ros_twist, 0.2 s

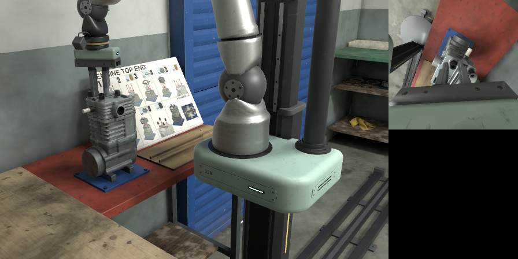R 206 -350 1008, 0 0 -100, 54 -84 0, 20. Base. Camera 806 509 1273, -71 -62 -35, -65 76 -1

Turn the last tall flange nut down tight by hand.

twist: {linear: {x: 0.000, y: 0.000, z: 0.000}, angular: {x: -0.01, y: 0.00, z: 1.99}}
gripper: {position: 0.020}
cmd_vel: {linear: {x: 0.000, y: 0.000}, angular: {z: 0.00}}
